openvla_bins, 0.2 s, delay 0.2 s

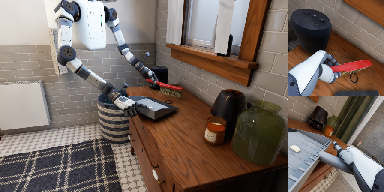R -40 117 911, 40 89 20, 65 -13 -75, 0, tips 65 96 79, 18 38 71, 5 37 68, -10 37 64, -24 37 55. L 87 -92 1232, 50 80 -33, -50 -5 -86, 12, tips 15 -31 124, 20 -63 126, 3 -53 125, -12 -53 122, -28 -54 109. Camera 470, 1 -93 -37

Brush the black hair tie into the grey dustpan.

129 131 131 126 128 130 0 128 128 128 128 128 128 128 128 128 128 128 128 128 128 128 129 137 133 136 130 128 0 128 128 128 128 128 128 128 128 128 128 128 128 128 128 128
